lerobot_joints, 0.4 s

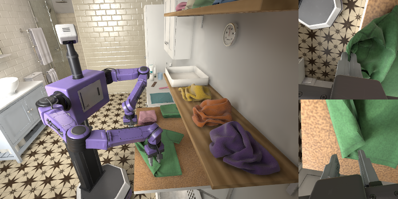R joints 81 23 86 67 -65 -96 -65, 599 -123 941, 0 0 -100, 66 75 0, 38. L joints 94 35 65 125 56 82 3, 348 77 930, 0 0 -100, 90 43 0, 4. Torso joints 838. Base. Camera 815 -671 1647, -35 81 -47, 93 38 -3
{"right_j1.pos": 81.4, "right_j2.pos": 23.3, "right_j3.pos": 85.8, "right_j4.pos": 67.2, "right_j5.pos": -65.3, "right_j6.pos": -95.9, "right_j7.pos": -65.2, "right_grip.pos": 40, "left_j1.pos": 94.3, "left_j2.pos": 34.7, "left_j3.pos": 65.0, "left_j4.pos": 124.8, "left_j5.pos": 55.8, "left_j6.pos": 82.4, "left_j7.pos": 3.3, "left_grip.pos": 4, "t1.pos": 838.2, "forward.pos": 0.0, "left.pos": 0.0, "turn_left.pos": 0.0}

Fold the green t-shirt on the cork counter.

{"right_j1.pos": 79.0, "right_j2.pos": 16.0, "right_j3.pos": 85.7, "right_j4.pos": 58.4, "right_j5.pos": -67.4, "right_j6.pos": -93.6, "right_j7.pos": -76.1, "right_grip.pos": 40, "left_j1.pos": 94.2, "left_j2.pos": 34.8, "left_j3.pos": 65.1, "left_j4.pos": 124.7, "left_j5.pos": 55.9, "left_j6.pos": 82.4, "left_j7.pos": 3.2, "left_grip.pos": 0, "t1.pos": 838.2, "forward.pos": 0.0, "left.pos": 0.0, "turn_left.pos": 0.0}
